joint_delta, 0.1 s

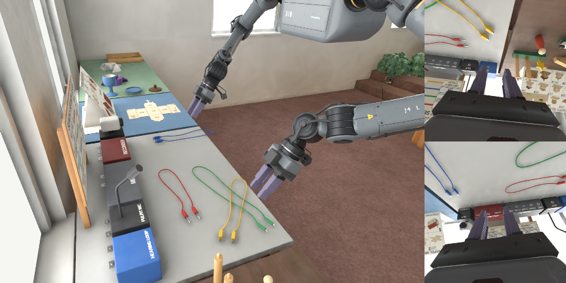R joints -13 59 -35 123 -6 -50 66, 372 -273 219, 57 5 -82, -9 100 0, 35. L joints -14 61 -35 123 -5 -49 67, 369 287 220, 57 -4 -82, 9 100 1, 35. Torso joints 651. Base. Camera 724 781 699, -34 -80 -49, -92 38 2

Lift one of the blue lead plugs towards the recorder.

R501501502499496501503500 L502497500499499499499500 B515474499
